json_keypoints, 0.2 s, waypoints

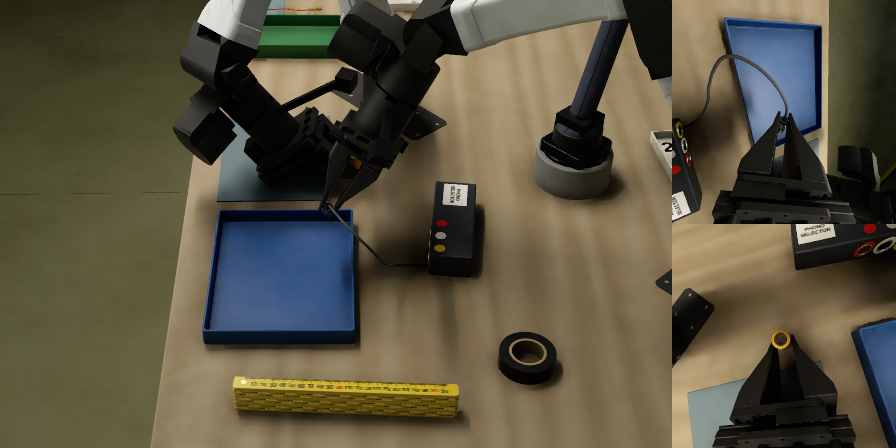R 223 -188 26, -45 46 -77, 72 69 0, 19. L 364 -74 99, 50 -17 -85, 43 -80 42, 11. Camera 1030 696 884, -52 -59 -62, -75 66 -1
{"right": {"points": [276.4, -243.2, 118.0, 208.7, -201.2, 26.1, 237.0, -173.9, 26.2]}, "left": {"points": [304.2, -53.0, 200.6, 370.9, -85.9, 105.2, 357.6, -61.4, 92.4]}}

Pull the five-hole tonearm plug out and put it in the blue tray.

{"right": {"points": [277.5, -243.3, 117.5, 212.7, -197.5, 26.3, 234.0, -177.2, 26.2]}, "left": {"points": [338.2, -51.9, 193.8, 389.1, -87.1, 90.1, 372.1, -69.3, 79.2]}}
